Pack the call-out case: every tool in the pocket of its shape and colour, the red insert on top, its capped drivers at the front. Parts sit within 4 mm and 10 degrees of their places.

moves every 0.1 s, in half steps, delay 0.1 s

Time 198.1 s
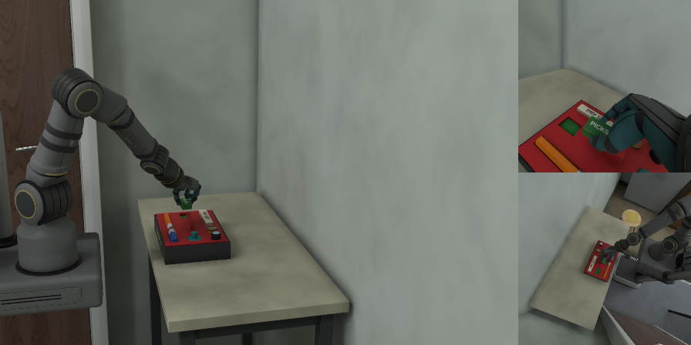C515 R451638688483587547594500534013t513521604i513557606m505538553e405549602

R493552566502514501500
R497552534
R499538512
hold
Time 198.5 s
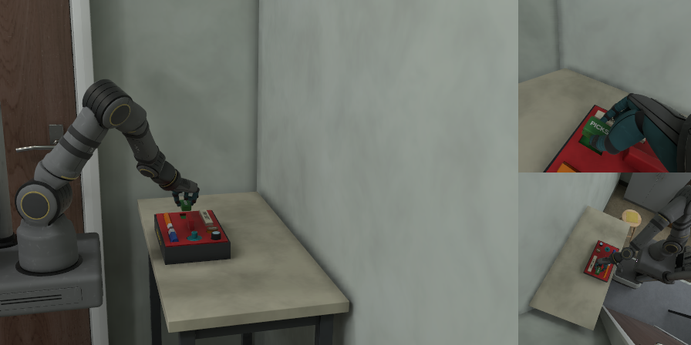C515 R449645702487586549597500525013t513521604i513557606m505538553e419557610

hold
hold
R501502498
R501506498499500504500
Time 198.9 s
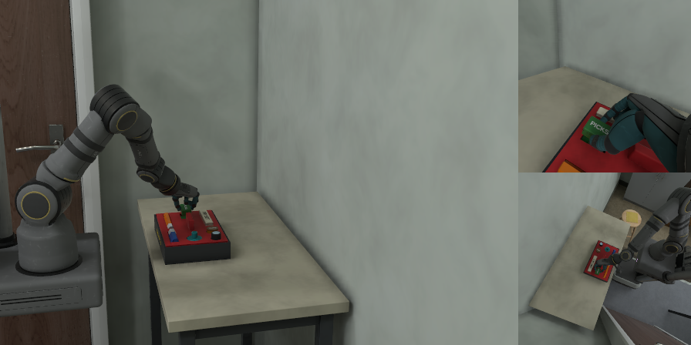C515 R449648702487586550597500525013t513521604i513557606m505538553e422559610

R501510498497500505500
R501512498497500505500
R501512498
R503508497
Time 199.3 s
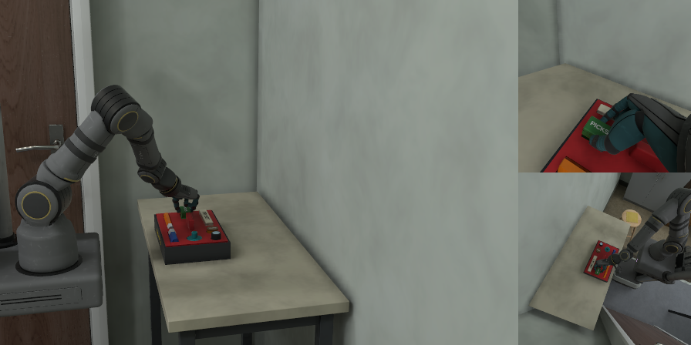C515 R449650702485586548597503525013t513521604i513557606m505538553e422559611

R503504497
R502504499496502499500
R500506500490502497500
R499504502488500497500
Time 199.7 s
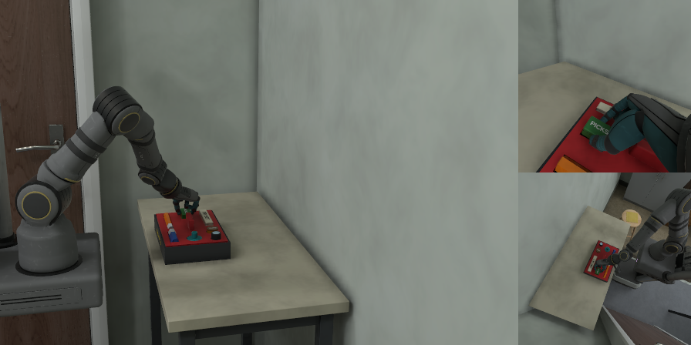C515 R450651702485587547597503524013t513521604i513557606m505538553e423560612

R499502502486500496500
R499500502488500497500
R499500502488500497500
R499500502
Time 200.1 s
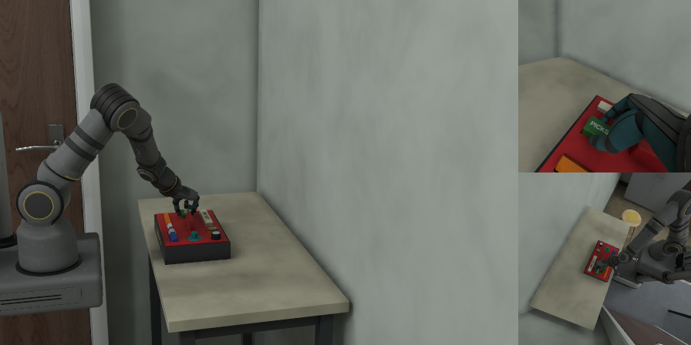C515 R449652702487591540597503524013t513521604i513557606m505538553e421559615

hold
R500500500498500501500
hold
hold
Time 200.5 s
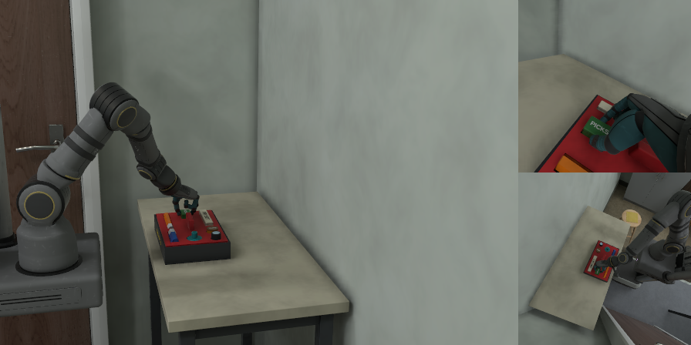C515 R449652702488592538597503524013t513521604i513557606m505538553e420559616

hold
Rt501508498i501491498
R500502500t500503499i500497499
Rt500499500i500501500
R501500498t500499500i500502500
R501498498t500499500i500502500
R502494499t500498500i500503500
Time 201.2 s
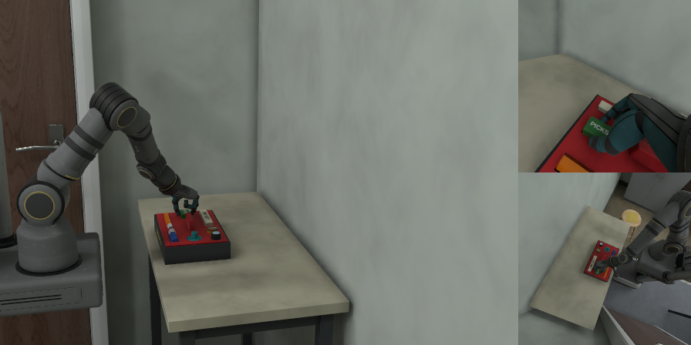C515 R449652702488592538597503524016t513519604i513558605m505538553e420559616

R502484501t500495500i500507500m500500501
R502470501t500489500i500511500m500499505
R500452500t500489500i500511500
R498434499m500500505
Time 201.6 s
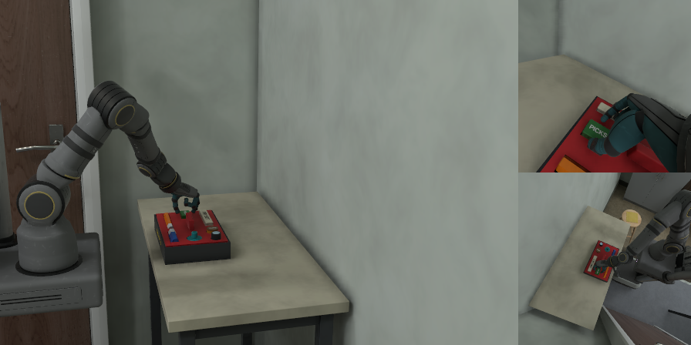C515 R449649703487592537597504524023t513515604i513565606m505538554e418557616

R489416503m500500505
R474406512
R453408523m500499503
R434416532
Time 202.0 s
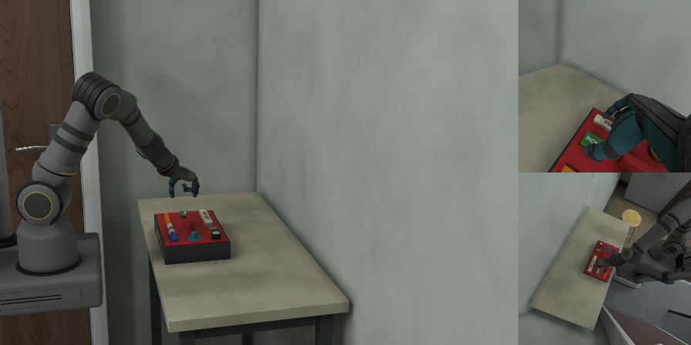C515 R448636703488592538597503524034t513507604i513572605m505537560e410552613

R422434537m500500501
R422450537
R436470531
R453482523
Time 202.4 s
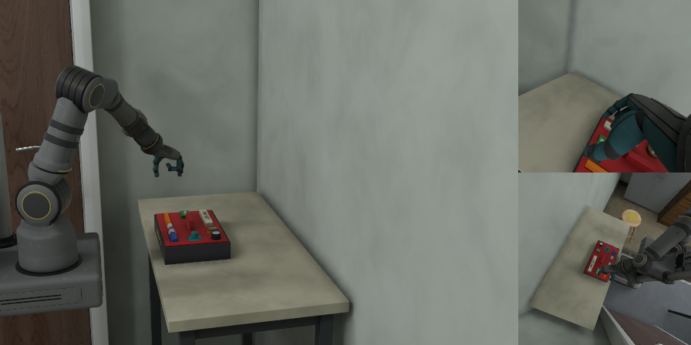C515 R435623710488592537597503524035t513507604i513572605m505537562e402548613

R474492512
hold
hold
hold
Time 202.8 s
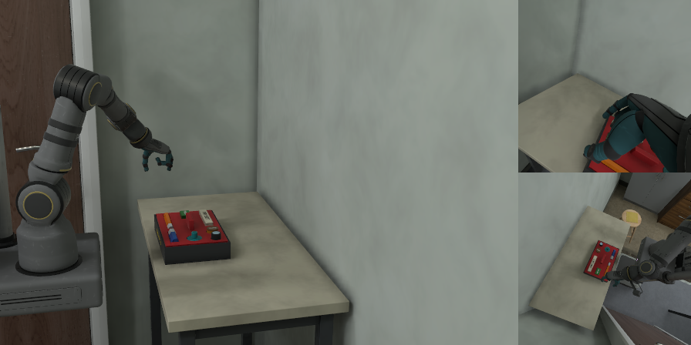C515 R429621713488592537597503524035t513507604i513572605m505537562e401548614

hold
hold
hold
hold
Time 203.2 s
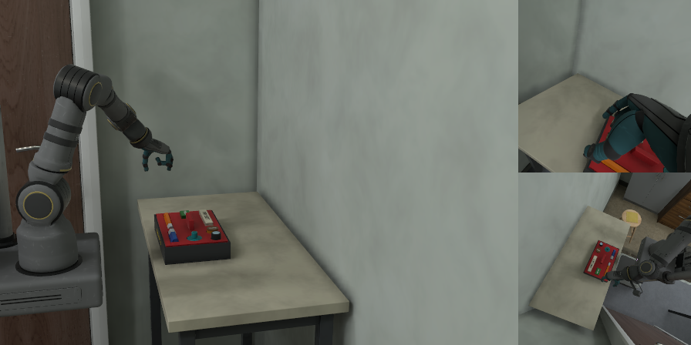C515 R429621713487592537597503524035t513507604i513572605m505537562e401548614

hold
hold
hold
hold
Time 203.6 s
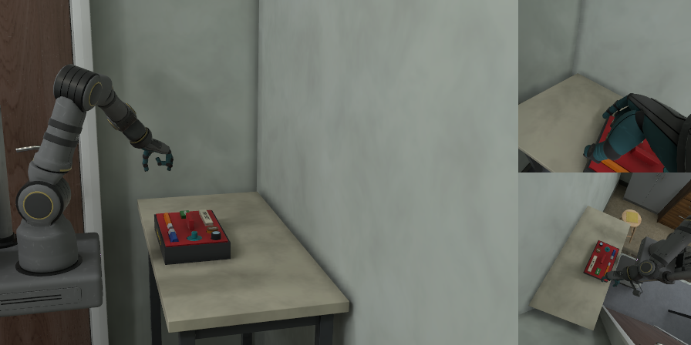C515 R429621713487592537597503524035t513507604i513572605m505537562e401548614

done
